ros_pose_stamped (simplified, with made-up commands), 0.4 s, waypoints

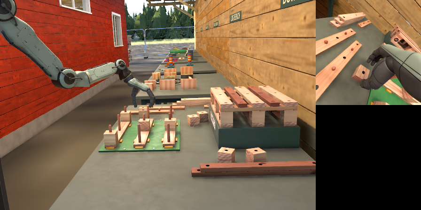R 654 393 83, 0 0 -100, 99 -14 0, 68, tips 19 13 148, 27 99 150, 5 99 150, -16 100 146. Base. Camera 595 -1287 459, 8 97 -22, 99 -10 -5
pose: {position: {x: 0.6537, y: 0.3926, z: 0.0832}, orientation: {x: 0.756, y: 0.655, z: 0.000, w: 0.000}}
gripper: {position: 0.0677}
thumb: {thumb_x: 0.0193, thumb_y: 0.0127, thumb_z: 0.1482}
index: {index_x: 0.0272, index_y: 0.0995, index_z: 0.1501}
middle: {middle_x: 0.0052, middle_y: 0.0994, middle_z: 0.1499}
ring: {ring_x: -0.0162, ring_y: 0.0998, ring_z: 0.1457}
base: {forward: 0.0000, left: 0.0000, turn_left: 0.000}

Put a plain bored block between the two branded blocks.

pose: {position: {x: 0.6537, y: 0.3926, z: 0.0632}, orientation: {x: 0.756, y: 0.655, z: 0.000, w: 0.001}}
gripper: {position: 0.0683}
thumb: {thumb_x: 0.0193, thumb_y: 0.0119, thumb_z: 0.1488}
index: {index_x: 0.0272, index_y: 0.0993, index_z: 0.1500}
middle: {middle_x: 0.0052, middle_y: 0.0998, middle_z: 0.1501}
ring: {ring_x: -0.0161, ring_y: 0.1005, ring_z: 0.1458}
base: {forward: -0.0002, left: 0.0000, turn_left: 0.000}
